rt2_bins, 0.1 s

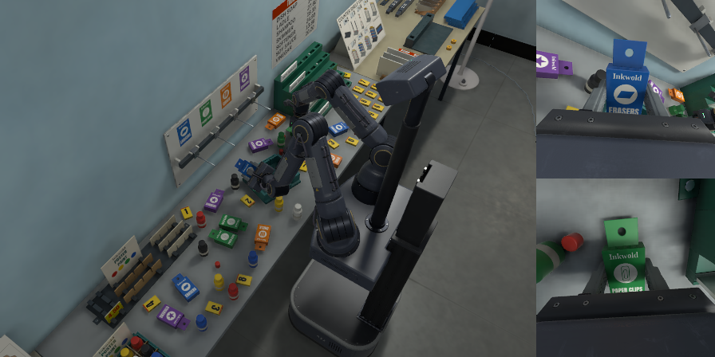R 520 -338 15, 0 0 -100, -7 -100 0, 53. L 513 83 156, 84 -33 -43, -8 -86 51, 53. Base. Camera -203 1014 1533, 35 -53 -77, -83 -56 0

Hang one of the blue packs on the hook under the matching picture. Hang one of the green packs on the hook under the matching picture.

0 128 128 128 128 128 128 138 132 138 131 136 118 132 139 128 128 128
